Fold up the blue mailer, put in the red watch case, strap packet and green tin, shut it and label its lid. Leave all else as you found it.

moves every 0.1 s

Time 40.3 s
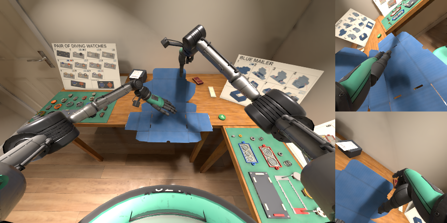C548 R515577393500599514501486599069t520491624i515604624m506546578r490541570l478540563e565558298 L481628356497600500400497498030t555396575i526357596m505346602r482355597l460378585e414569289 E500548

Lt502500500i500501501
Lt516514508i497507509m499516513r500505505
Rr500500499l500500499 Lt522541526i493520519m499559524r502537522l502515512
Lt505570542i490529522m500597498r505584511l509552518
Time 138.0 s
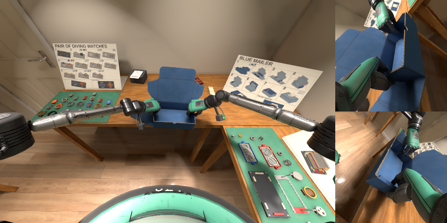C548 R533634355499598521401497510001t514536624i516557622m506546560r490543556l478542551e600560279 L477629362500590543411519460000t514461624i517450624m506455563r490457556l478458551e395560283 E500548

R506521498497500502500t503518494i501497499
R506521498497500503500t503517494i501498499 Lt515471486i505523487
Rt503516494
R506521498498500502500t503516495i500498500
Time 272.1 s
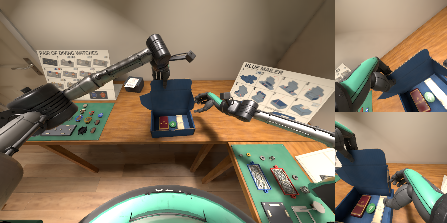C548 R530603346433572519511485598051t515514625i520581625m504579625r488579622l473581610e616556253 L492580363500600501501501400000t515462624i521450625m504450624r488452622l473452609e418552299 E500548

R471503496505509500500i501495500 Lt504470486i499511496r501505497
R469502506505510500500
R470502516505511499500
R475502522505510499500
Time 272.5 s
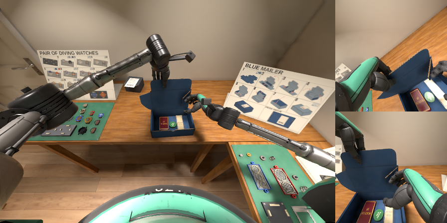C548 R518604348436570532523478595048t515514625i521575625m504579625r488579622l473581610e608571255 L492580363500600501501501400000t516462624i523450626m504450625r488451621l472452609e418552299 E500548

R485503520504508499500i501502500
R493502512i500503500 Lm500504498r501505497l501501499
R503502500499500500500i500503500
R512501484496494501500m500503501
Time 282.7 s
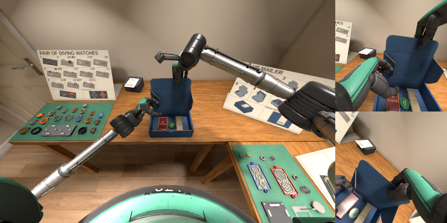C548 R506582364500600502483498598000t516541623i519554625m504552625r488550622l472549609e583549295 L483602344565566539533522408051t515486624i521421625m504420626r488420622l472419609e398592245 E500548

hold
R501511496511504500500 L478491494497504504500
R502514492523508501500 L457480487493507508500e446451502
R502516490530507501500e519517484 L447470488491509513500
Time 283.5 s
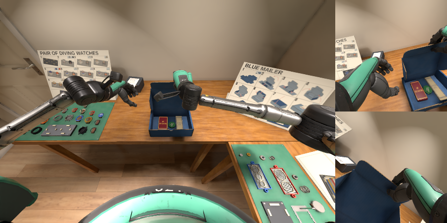C548 R507584362499577563489437577000t515542623i519554625m504553625r487552623l472552610e591559287 L457583344542590515510511401051t515486624i521421625m504420626r488420622l472419609e377564254 E500548

R503528496531502501500e499528486 L479460526491509523500
R503526496531502501500e494528488 L487474516494506515500
R503524494531501501500e490527490 L495489506
R503523493532501501500e484525494
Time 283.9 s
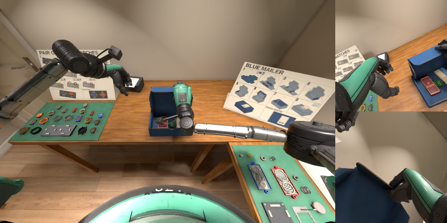C548 R507589360499542591490410542000t516541623i519554625m504553625r487552622l473548609e590569281 L452574348526596506502505400051t515486624i521421625m504420626r488420622l472419609e381560266 E500548

R503521492532501501500e480523497
R503517486530501501500e480521497
R503513480527500501500e482518497
R503509484517500501500
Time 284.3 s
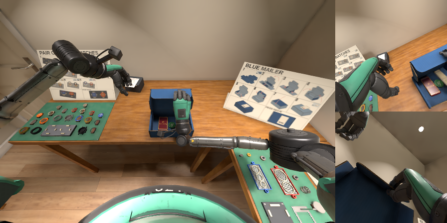C548 R507591354498502600491400502000t516541623i519554625m504553625r487551622l473548609e583576281 L452574348526596506502506400051t515486624i521421625m504420626r488420622l472419609e381560266 E500548

R503505493507500501500
hold
L501500501
L501500501
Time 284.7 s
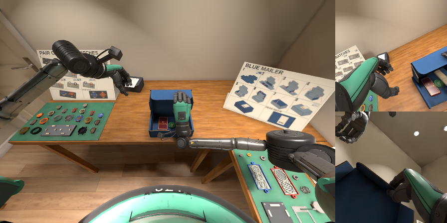C548 R507591353498499600491400499000t516541623i519554625m504553625r487551622l473548609e581577281 L452574348526596506502506400051t515486624i521421625m504420626r488420622l472419609e381560266 E500548

L503500502499500501500
L519501506498500506500
L539502511497500511500
L554501514497500514500
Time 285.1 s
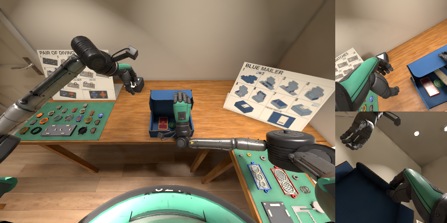C548 R507591353498499600491400499000t516541623i519554625m504553625r487551622l472549609e582578281 L461575351517599503502503400051t515486624i521421625m504420626r488420622l472419609e388562274 E500548

L557501514497500515500
L557504512498500513500
L556508509499500510500
L554514506
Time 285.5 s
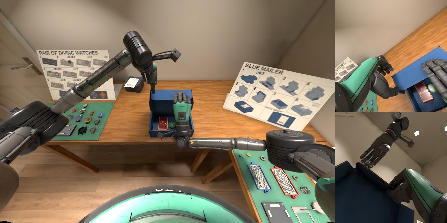C548 R507591353498499600491400499000t516541623i519554625m504553625r487551622l472549609e581577280 L482577355500600500502500400051t515486624i521421625m504420626r488420622l472419609e410561292 E500548

L549518504500500502500e538501515
L532522503
Rt503524489i501485494m501493497r501496498 L514523503
Rt501509497i501494498m500497499r500498499 L502517502
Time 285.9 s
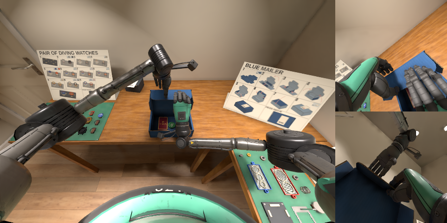C548 R506591353498499600491400499000t516541624i520554625m504553625r488552622l473549609e581577280 L493586356499600500502500400051t515486624i521421625m504420626r488420622l472419609e420563295 E500548

Rt500499500i499500500m500501500r500501500l500501500
Ri499501500r500501500
Rt500499500i499502500m500502500r500502500l499502500 L500500501
Rt500498500m500502500r500502500l500501500
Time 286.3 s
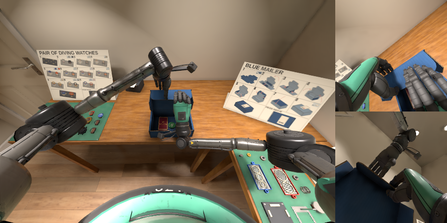C548 R507592353498499600492400499002t516539624i519557626m504556626r487555623l472551609e581578280 L493586356500600500502500400051t515486624i521421625m504420626r488420622l472419609e420564295 E500548

Rt500495500i500504499m500505499r500503499l499508501
Rt499490500i501511499m500509499r500510499l500517500
Rm500509500r500510499l500518499 Lt500499500
Ri502505500m500505501r500509499l501508499
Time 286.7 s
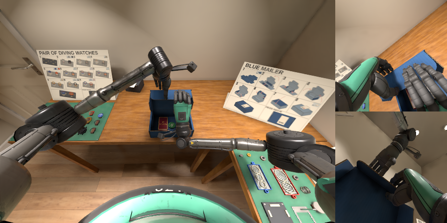C548 R507592353498500600492400500021t515530624i519567625m504566625r487564622l472568609e581578280 L493586356500600500502500400052t515487624i521421625m504420626r488420622l472419609e420564295 E500548

Ri502499500r500503500l500502500
Rm500499500
R500499500 Lt500498501
Rt500499501 Lt499497501
R500499497t500497501i500502501m500502500r500502500l500502500
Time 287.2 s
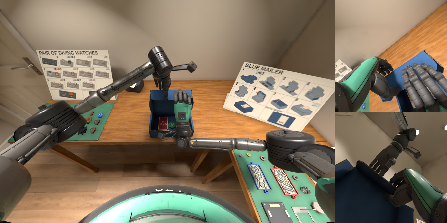C548 R507592353498500600492400500022t515529624i521565625m504565625r487566622l472568609e581578280 L493586356500600500502500400052t515487625i521421625m504420626r488420622l472419609e420564295 E500548

R501503479t500498500
R505507458i500501500
R523505459 Lt499497499
R544500475e537486482 Lt499496499
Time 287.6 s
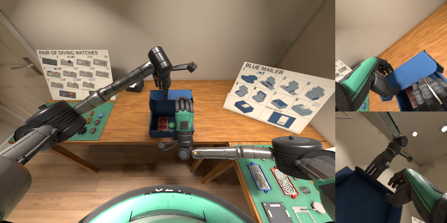C548 R510594341498500600492400500025t515527624i521567625m504567625r487568622l472570609e587579275 L493586356500600500502500400051t515486625i521421625m504420626r488420622l472419609e420564295 E500548

R559496490e542477482
R563495496e542473479 L501502500499500500500
R563495498e539473476 L500512493491500500500t500498500
R562494498501500500500e535472474 L500523484483500500500
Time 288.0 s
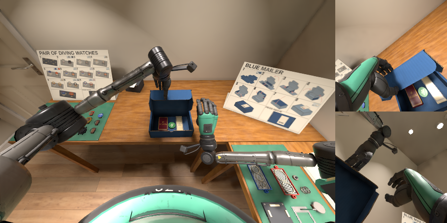C548 R534592337498500600492400500025t515527624i521567625m504567625r487568622l472570609e603569267 L493587355500600496502496400050t514485624i521421625m504420626r488420622l472419609e420564295 E500548

R562494497e531473473 L500531478486500500500
R560494497e526474474 L501533475
R540496498 L500534473506500500500
R516498499 L500533472516500500500t501498500
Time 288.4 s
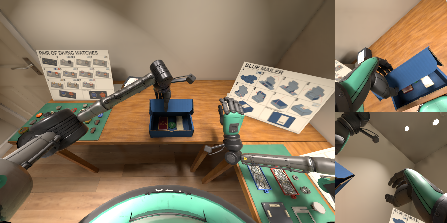C548 R557590336498500600492400500025t515527624i521567625m504567625r487568622l472570609e614558257 L493600345500599486502486401052t514487624i521420625m504420626r488420622l472419609e419570291 E500548

R501500500 L499532472526500501500t501496500
L499532473532500501500t501496500r500501500l500501500
L500533474536500501500t500492499i500502500m500502499r500505500l500505500
L501532476535501500500t500490499i499504500m500503499e488519475
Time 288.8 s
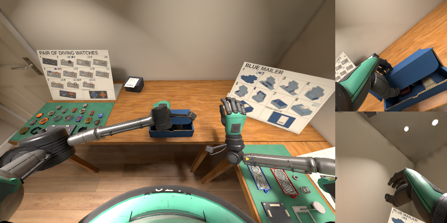C548 R557590336498500600492400499025t515527624i521567625m504567625r487568622l472570609e614558257 L493612336498596527502527404055t515489625i522419625m504418625r488422622l472420609e411579281 E500548

L501521483524501500500r500501500
L501509492t500492500m500504500
Li500505500r500502499
Lt499494500i500506500
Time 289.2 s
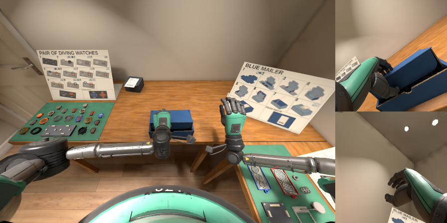C548 R557590336498500600492400499025t515527624i521567625m504567625r487568622l472570609e614558257 L493616333499588547502547412053t515487624i521419625m504419625r488421622l472423609e409582277 E500548

hold
Lt499493499r500501500
L500501499i500504499
R500500501
Lt499494500
Lt499495500i500504500m500503500
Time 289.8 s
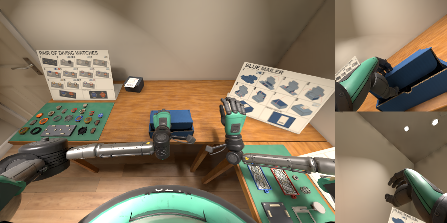C548 R557590336498500600492400500025t515527624i521567625m504567625r487568622l472570609e614559257 L493617333499588547502547412052t514487624i521419625m504419626r488422621l472423609e409582276 E500548

Lt499496499
Lt499496499
Lm500503499
Lt499494500
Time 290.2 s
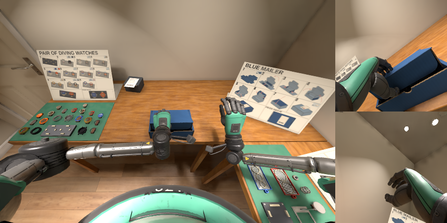C548 R557590336498500600492400500025t515527624i521567625m504567625r487568622l472570609e614559257 L493617333499588547502547412054t514488624i521419625m504419625r488422621l472423609e409582276 E500548

L500500500499500500500r500501500
L500498500490500499500t500497500i500501500m500501500r500501500
L500495500478500499500t500501500i500499500m500499501r500499500l500499500
L500495499471500499500t500502500i500498500m500498501r500498500l500498500
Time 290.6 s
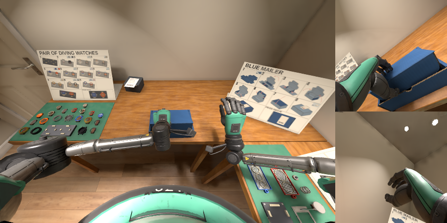C548 R557590336498500600492400499025t515527624i521567625m504567625r487568622l472570609e614559257 L493616332499595530502530405059t514491624i521418625m504416626r488422622l472423609e409581278 E500548

L500496499470500500500t500501500i500498500m500499500r500497500l500497500e506491513
L500501499470500500500t500502500i500498500m500499500r500497500l500497500
L500504499471500499500t500504500i500496500m500498500r500494500l500494500
L500510498478501499500m500498500r500493500l501493500
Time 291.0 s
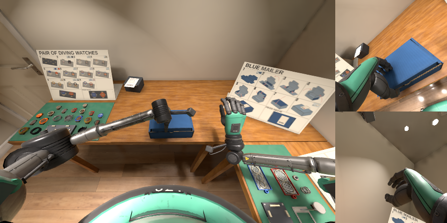C549 R557590336498500600492400500025t515527624i521567625m504567625r487568622l472570609e614558256 L493616330500600490502490400065t514493624i521414625m504411626r488416622l472417610e413578282 E500548

L500513498487501499500t501502500
L500510498494500500500m500501499
L500506498l500498500
hold
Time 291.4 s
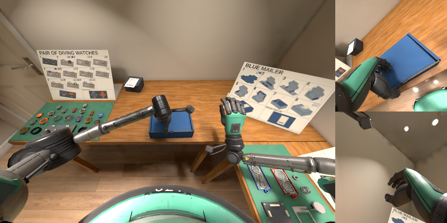C548 R557590336498500600492400499025t515527624i521567625m504567625r487568622l472570609e614559257 L494619330500599483502483401067t515494624i521412625m504412625r488412622l473412609e414579282 E500548

Lm500501500l499498500
hold
L500496500
L500485500
L500473501
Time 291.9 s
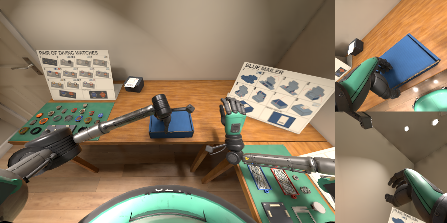C548 R557590336498500600492400500025t515527624i521567625m504567625r487568622l472570609e614559257 L493618329500598483502483402067t515494624i521413625m504413625r488412622l473412609e414578283 E500548

L500468500
L500473500e501490508
hold
L500496501
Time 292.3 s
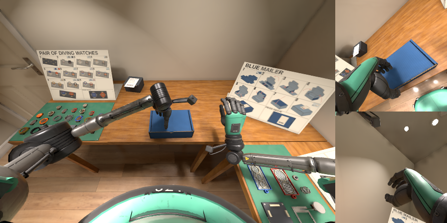C548 R557590336498500600492400499025t515527624i521567625m504567625r487568622l472570609e614559257 L493607329500599483502483401067t515494624i521413625m504413625r488412622l473412609e415575285 E500548

hold
hold
hold
hold
L500499499
